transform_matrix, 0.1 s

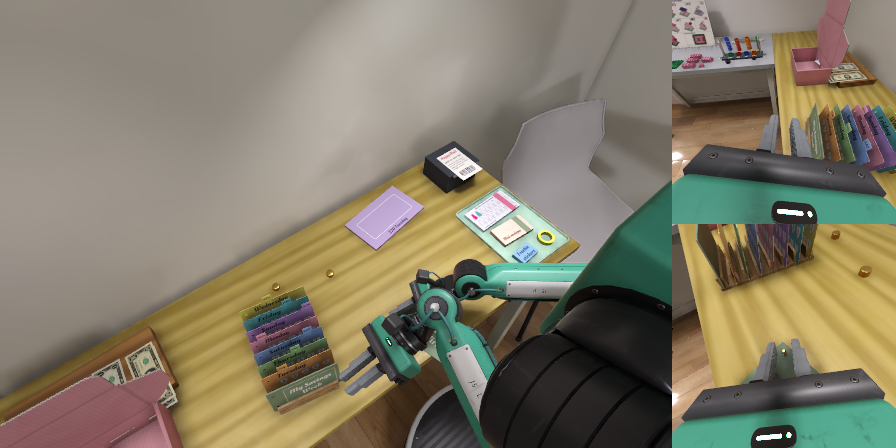R 406 90 19, 34 69 -64, 90 -44 0, 22. L 311 301 208, 12 88 -45, 95 -23 -19, 18. Base. Camera 113 421 983, 51 -32 -80, -60 -80 -6
right matrix: 0.282 0.897 0.341 0.406 0.571 -0.443 0.691 0.090 0.771 0.000 -0.637 0.019; gripper: 0.022
left matrix: 0.273 0.954 0.121 0.311 0.407 -0.228 0.885 0.301 0.872 -0.193 -0.450 0.208; gripper: 0.018
base: 0.000 0.000 0.000

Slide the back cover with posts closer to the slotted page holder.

right matrix: 0.284 0.897 0.340 0.406 0.571 -0.443 0.691 0.090 0.770 -0.002 -0.638 0.019
left matrix: 0.274 0.954 0.121 0.312 0.406 -0.229 0.885 0.301 0.872 -0.193 -0.450 0.208
